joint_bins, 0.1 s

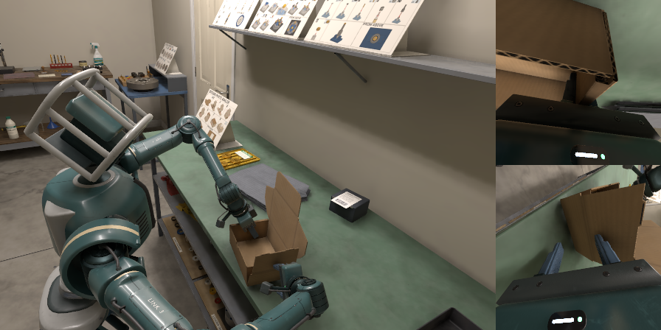R joints 91 66 -102 91 146 -60 7, 479 -231 83, 5 81 -58, 4 58 82, 60. L joints 110 17 -124 103 -108 55 -89, 513 46 27, 46 -4 -89, 6 100 -2, 9. Torso joints 351. Base. Camera 137 -808 781, 33 83 -45, 94 -35 4

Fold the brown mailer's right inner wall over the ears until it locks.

130 123 130 134 123 136 137 140 128 128 128 128 128 128 128 1 128 128 128 128
